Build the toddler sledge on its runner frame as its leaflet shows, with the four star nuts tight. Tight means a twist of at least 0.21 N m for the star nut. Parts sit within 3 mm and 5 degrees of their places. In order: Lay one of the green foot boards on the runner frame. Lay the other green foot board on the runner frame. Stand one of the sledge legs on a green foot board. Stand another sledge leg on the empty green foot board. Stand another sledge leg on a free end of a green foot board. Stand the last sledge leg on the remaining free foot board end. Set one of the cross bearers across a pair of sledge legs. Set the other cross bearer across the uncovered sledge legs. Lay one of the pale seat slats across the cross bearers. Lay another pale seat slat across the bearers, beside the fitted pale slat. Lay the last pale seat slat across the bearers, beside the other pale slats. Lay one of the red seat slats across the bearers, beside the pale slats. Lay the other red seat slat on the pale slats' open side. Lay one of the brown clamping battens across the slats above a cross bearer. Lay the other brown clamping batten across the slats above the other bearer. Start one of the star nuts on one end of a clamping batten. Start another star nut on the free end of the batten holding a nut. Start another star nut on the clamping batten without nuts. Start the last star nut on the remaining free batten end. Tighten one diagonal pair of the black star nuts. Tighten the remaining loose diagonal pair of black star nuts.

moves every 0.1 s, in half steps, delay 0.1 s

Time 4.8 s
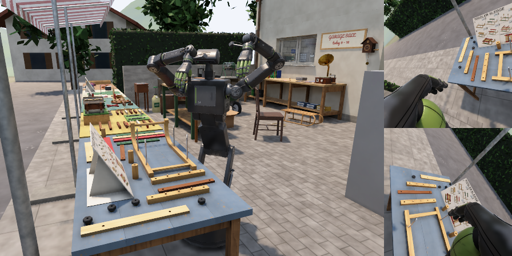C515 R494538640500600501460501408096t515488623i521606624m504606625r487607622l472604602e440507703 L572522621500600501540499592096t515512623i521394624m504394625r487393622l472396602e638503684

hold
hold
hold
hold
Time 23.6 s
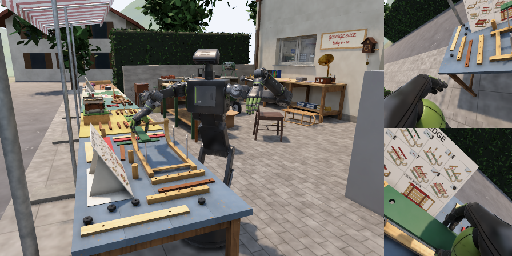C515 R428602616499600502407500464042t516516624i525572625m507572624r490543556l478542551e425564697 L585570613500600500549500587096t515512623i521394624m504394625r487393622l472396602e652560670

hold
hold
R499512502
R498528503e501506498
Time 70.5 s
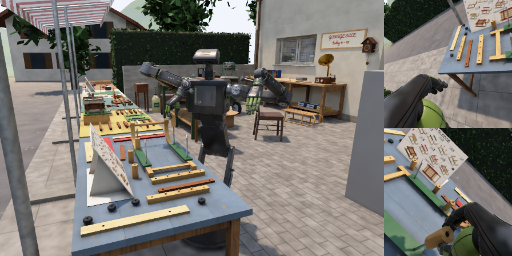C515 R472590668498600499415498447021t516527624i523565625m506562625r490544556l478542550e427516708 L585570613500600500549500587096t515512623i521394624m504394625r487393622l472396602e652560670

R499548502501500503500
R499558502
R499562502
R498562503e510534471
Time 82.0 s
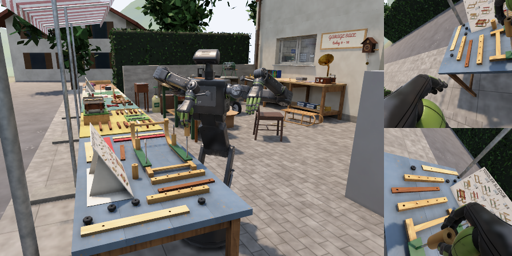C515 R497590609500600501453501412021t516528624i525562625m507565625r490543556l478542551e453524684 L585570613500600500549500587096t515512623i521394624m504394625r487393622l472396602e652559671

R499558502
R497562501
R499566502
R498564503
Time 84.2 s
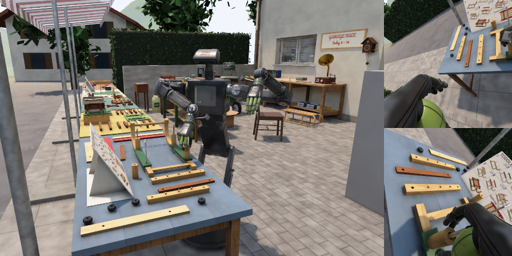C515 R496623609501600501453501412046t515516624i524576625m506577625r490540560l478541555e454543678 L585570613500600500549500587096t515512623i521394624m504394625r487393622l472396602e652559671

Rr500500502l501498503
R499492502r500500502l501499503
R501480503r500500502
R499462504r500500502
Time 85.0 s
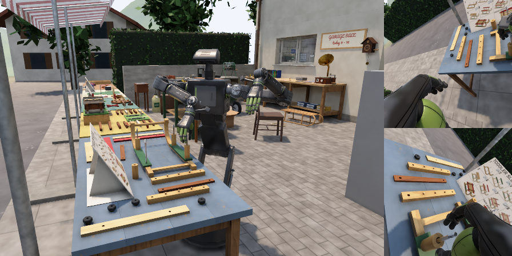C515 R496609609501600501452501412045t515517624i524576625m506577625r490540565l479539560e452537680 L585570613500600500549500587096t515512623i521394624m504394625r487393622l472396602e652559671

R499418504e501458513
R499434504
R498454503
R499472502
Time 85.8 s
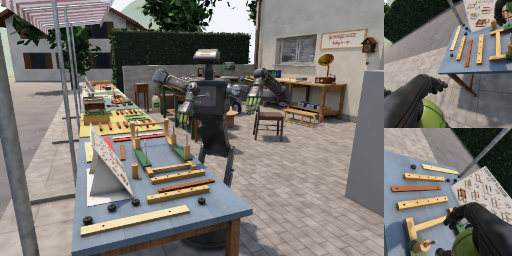C515 R496592609500600501453501412045t515517624i524576625m506577625r490540566l479539560e452527683 L585570613500600500549500587096t515512623i521394624m504394625r487393622l472396602e652559671

B505506498
B510512495
B516519492
B522526489
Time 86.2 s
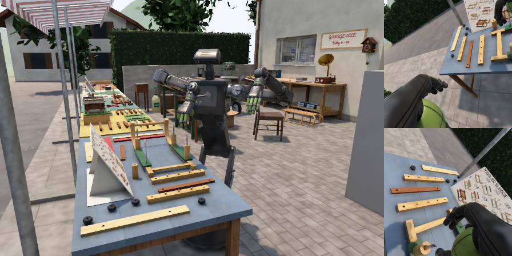C515 R497591606501600500452501412045t515517624i524576625m506577625r490540566l479539560e453527681 L586569610500600500549500587096t515512623i521394624m504394625r487393622l472396602e653559667

B527532487
B531537484
B535542482
B538546481
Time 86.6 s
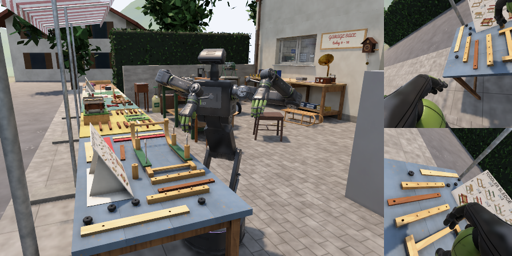C515 R500592591500600501448501415045t515517624i524576625m506577625r490540566l479539560e459527668 L589570590500600500553500585096t515512623i521394624m504394625r487393622l472396602e657560647

B541549480
B543551478
B545553477
B546554477
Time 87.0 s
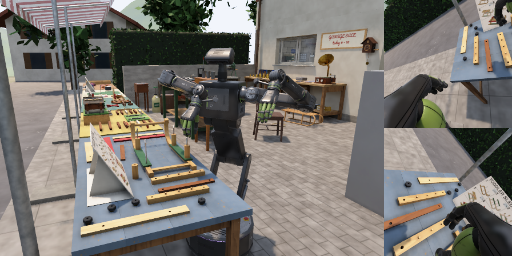C515 R503592568500600501443501418045t515517624i524576625m506577625r490540566l479539560e466527649 L592570562500600500558500581096t515512623i521394624m504394625r487393622l472396602e664559615

B546554478
B545553478
B543552478
B541549479
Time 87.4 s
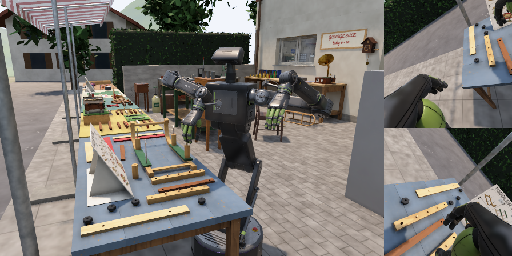C515 R504592543500600501437501422045t515517624i524576625m506577625r490540566l479539560e473527626 L593570530500600500564500577096t515512623i521394624m504394625r487393622l472396602e668559579

B539546481
B536542482
B531537484
B526532487
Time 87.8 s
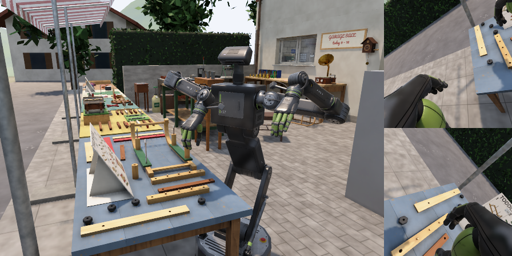C515 R504592522501600501433501426045t515517624i524576625m506577625r490540566l479539560e478527607 L591570505500600500568500573096t515512623i521394624m504394625r487393622l472396602e670559548

B522527489
B517520491
B511513494
B506507497
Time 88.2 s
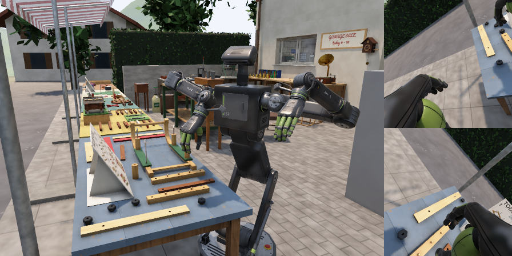C515 R504592511500600501431501428045t515517624i524576625m506577625r490540566l479539560e480527595 L590570491500600500570500571096t515512623i521394624m504394625r487393622l472396602e670559530

hold
hold
hold
hold
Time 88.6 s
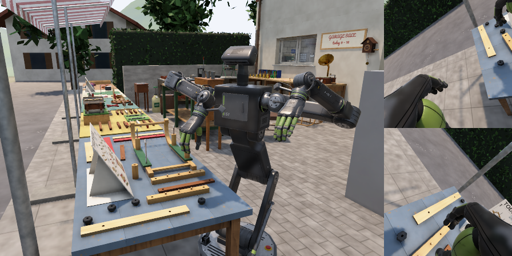C515 R503591511501600501430501428045t515517624i524576625m506577625r490540566l479539560e480527594 L590569490500600500571500571096t515512623i521394624m504394625r487393622l472396602e670559527

hold
hold
hold
hold
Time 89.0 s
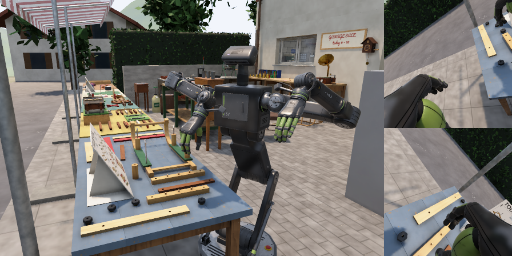C515 R504592510501600501430501428045t515517624i524576625m506577625r490540566l479539560e481527593 L590570490500600500570500571096t515512623i521394624m504394625r487393622l472396602e670559527

hold
hold
R493494507
R480490516500498500500
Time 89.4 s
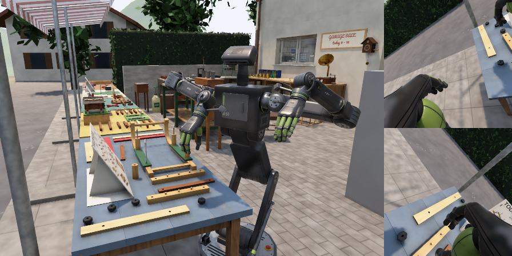C515 R503592510501600501430501428045t515517624i524576625m506577625r490540566l479539560e481527593 L590570490500600500571500571096t515512623i521394624m504394625r487393622l472396602e670559527

R458490532500496500500
R439494546500492500500
R422498557500490500500e441500564
R414500561500490500500e442500574
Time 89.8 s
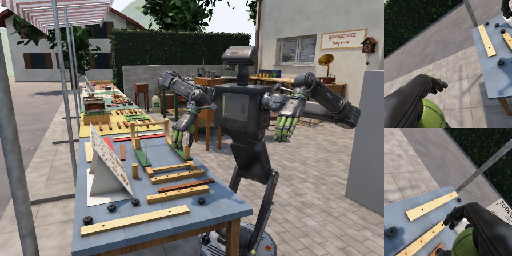C515 R493590517500600501434501425045t515517624i524576625m506577625r490540566l479539560e473526600 L590570490500600500571500571096t515512623i521394624m504394625r487393622l472396602e670559527

R411498563500492500500e443506580
R413498563500490500500e448508583
R413498563501490498500e454510585
R412498562501490498500e461514585
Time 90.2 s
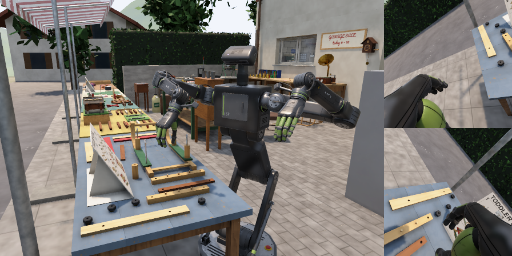C515 R474590530500600501439501421045t515517624i524576625m506577625r490540566l479539560e461527618 L590570490500600500571500571096t515512623i521394624m504394625r487393622l472396602e670560527

R412498562500490500500e467516583
R412498564500492500500e472520582
R412502564500492500500e478522581
R412508562500490500500e483524573
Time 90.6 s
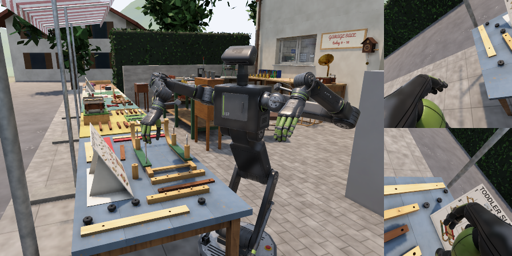C515 R455590543501600501445501417045t515517624i524576625m506577625r490540566l479539560e453530637 L590570490500600500571500571096t515512623i521394624m504394625r487393622l472396602e670560527

R414520558500490500500e487528563 L501498503
R420536555500492500500e490532556
R432558549500494500500e491538542
R446574539500494500500e493538529
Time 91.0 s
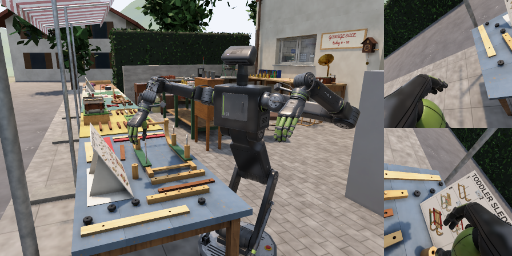C515 R437596555501600501450501413045t515517624i524576625m506577625r490540566l479539560e450536651 L590570490500600500571500571096t515512623i521394624m504394625r487393622l472396602e670560527

R465586525e495534511
R481584514499498502500
R494566506
R499542504
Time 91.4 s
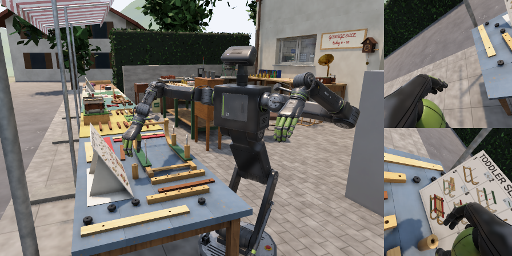C515 R431615559501600501453501412045t515517624i524576625m506577625r490540566l479539560e449544655 L590570490500600500571500571096t515512623i521394624m504394625r487393622l472396602e670560527

R502520501
hold
hold
hold
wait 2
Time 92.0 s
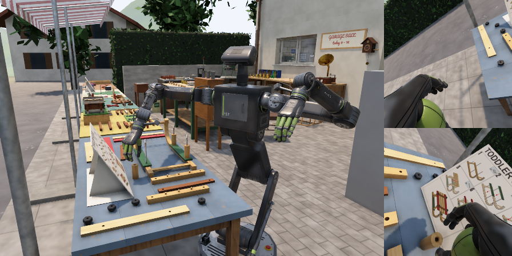C515 R431619559501600501453501412045t515517624i524576625m506577625r490540566l479539560e449547654 L590570490500600500571500571096t515512623i521394624m504394625r487393622l472396602e670560527

R503496502
hold
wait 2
R499512502
R497528501
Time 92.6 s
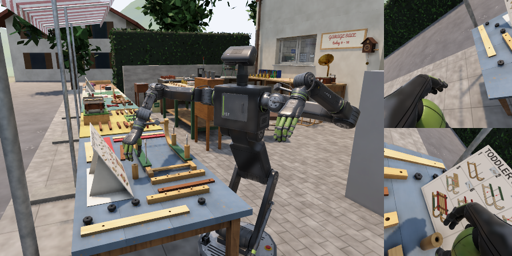C515 R431619559501600501453501412045t515517624i524576625m506577625r490540566l479539560e449547654 L590570490500600500571500571096t515512623i521394624m504394625r487393622l472396602e670560527

R499544502
R499550502
R499542502
R499528502500500500500
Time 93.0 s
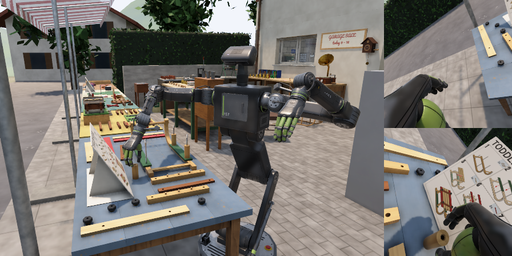C515 R431627559501600501453501412045t515517624i524576625m506577625r490540566l479539560e448550652 L590570490500600500571500571096t515512623i521394624m504394625r487393622l472396602e670560527

R502514501
hold
hold
hold
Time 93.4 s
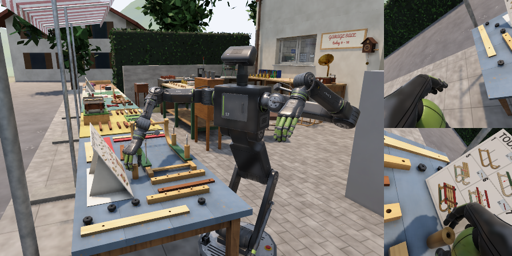C515 R431632559501600501453501412045t515517624i524576625m506577625r490540566l479539560e448552651 L590570490500600500571500571096t515512623i521394624m504394625r487393622l472396602e670560527

Rt500505500i500496500m500495500
hold
Ri500496500m500495500
Rt500503500i500496500m500495500
Rt500503500i500496500m500495500
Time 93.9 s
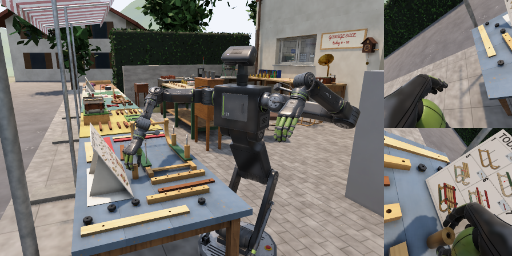C515 R431631559501600501453501412036t515521624i524572625m506572625r490540566l479539560e448552651 L590570490500600500571500571096t515512623i521394624m504394625r487393622l472396602e670560527

Rt499503500i500496500m500495500
Rt499503500i500496500m500495500
Rt500503500i500496500m500495500
R501498503t500499500i500496500m500500499
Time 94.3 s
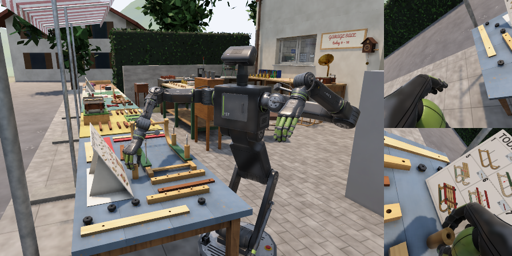C515 R431631559501600501453501412027t515524624i524567625m506566626r490540566l479539560e448552651 L590570490500600500571500571096t515512623i521394624m504394625r487393622l472396602e670560527

Ri500496500m500501499
Rt500508498i499497499m500495498
Rt502525493i498491497m499487496r500500498l500500498
Rt503528492i498490497m499487496r500500497l501500497
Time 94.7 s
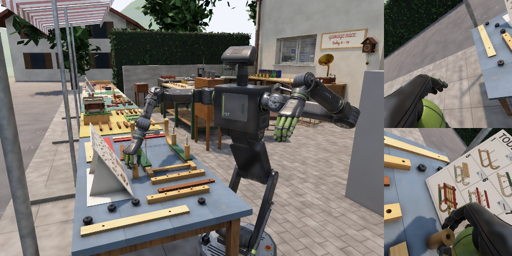C515 R431631559501600501453501412025t515524624i524564625m506564625r490540566l479539560e448552651 L590570490500600500571500571096t515512623i521394624m504394625r487393622l472396602e670560527

Rt503529491i499488496m499486495
R501490503t503529489i498486495m500485493r500500497l501501497
R501476503t503529490r500500497e501484503
R500454500l500500498e501476506
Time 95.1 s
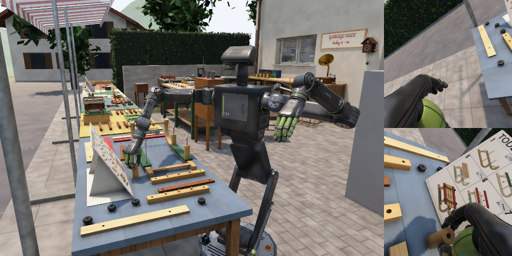C515 R431630559501600501453501412022t515527624i524565625m506564625r490540562l479540556e448552651 L590570490500600500571500571096t515512623i521394624m504394625r487393622l472396602e670560527

R502428501r500500497l500500498e502470508
R502408501t503530489m499485493l500500498e503466517
R502396504t503532487i498484494m499484492r500501497l500501498e505462515
R501394506t503535486i498483494m499483492l500501498
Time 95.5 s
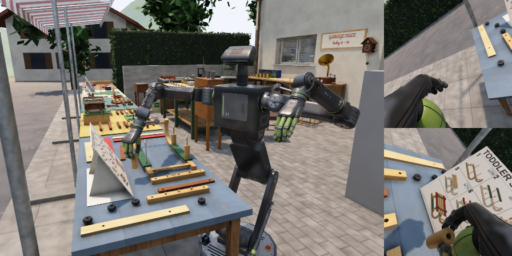C515 R430614559501600501453501412023t515526624i523565625m506563625r490540559l479540553e449546654 L590570490500600500571500571096t515512623i521394624m504394625r487393622l472396602e670560527

R504394508t504537484i497482493m500481491
R507400522t504538483i497481493m500480490r499501499l500501499
R513408542t504539482l500501499
R522426565t503535485i497482494m500481491r500501499e513482561
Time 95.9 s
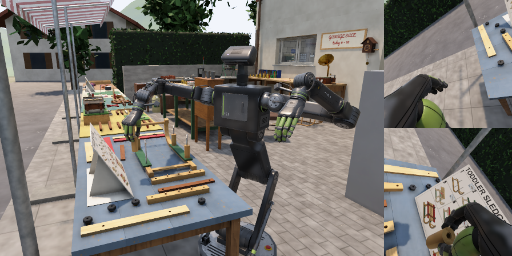C515 R431593562500600501453501412022t515527624i524564625m505564625r490541557l478541552e450539659 L590570490500600500571500571096t515512623i521394624m504394625r487393622l472396602e670560527

R529450584t504539482i496481492m500479489r500502499
R532474590
R529492586
R523502568
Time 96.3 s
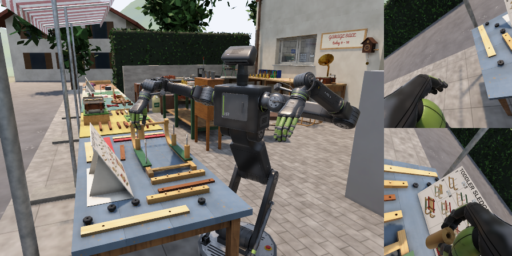C515 R437583579500600500453500412022t515527624i525564625m507564625r490543556l478542551e453539675 L590570490500600500571500571096t515512623i521394624m504394625r487393622l472396602e670560527

R513508542
R507508522
R503504509
hold
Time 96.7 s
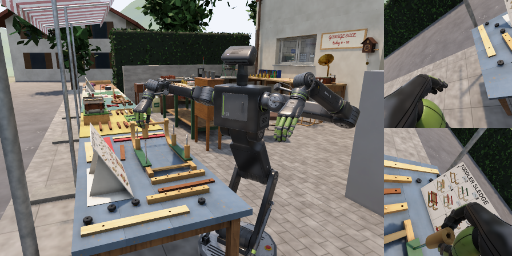C515 R440585587500600501453501412022t515527624i524564625m508564625r490543556l478542551e456544684 L590570490500600500571500571096t515512623i521394624m504394625r487393622l472396602e670560527

hold
hold
R502506501501500503500
R500512500501500506500
R500514500
